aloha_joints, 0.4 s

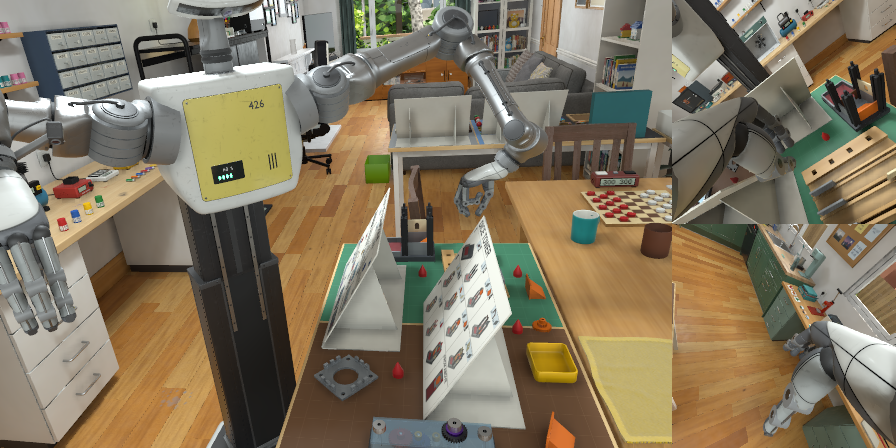R joints 65 110 -58 117 -85 55 -154, 495 -402 490, 0 0 -100, 100 8 0, 104, tips 9 -10 133, 25 112 135, 6 113 135, -11 113 131. L joints 58 108 -97 110 133 -76 -139, 247 564 236, -6 -7 -100, 65 75 -9, 13, tips 16 -36 134, 26 -65 135, 7 -65 135, -11 -43 71. Torso joints 863. Base. Camera 1108 -360 769, -79 46 -40, 53 84 -8
[1.006, 1.888, -1.697, 1.921, 2.317, -1.323, -2.420, 0.13, 0.016, -0.036, 0.134, 0.026, -0.065, 0.135, 0.007, -0.065, 0.135, -0.011, -0.043, 0.071, 1.139, 1.923, -1.008, 2.044, -1.485, 0.954, -2.689, 1.00, 0.009, -0.010, 0.133, 0.025, 0.112, 0.135, 0.006, 0.113, 0.135, -0.011, 0.113, 0.131, 0.863, 0.000, 0.000, 0.000]

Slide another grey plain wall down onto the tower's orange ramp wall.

[1.006, 1.889, -1.697, 1.922, 2.318, -1.321, -2.421, 0.13, 0.016, -0.036, 0.134, 0.026, -0.065, 0.135, 0.007, -0.065, 0.135, -0.011, -0.044, 0.071, 1.140, 1.921, -1.007, 2.044, -1.486, 0.956, -2.689, 1.00, 0.009, -0.010, 0.133, 0.025, 0.112, 0.135, 0.007, 0.113, 0.135, -0.011, 0.113, 0.131, 0.863, 0.000, 0.000, -0.024]
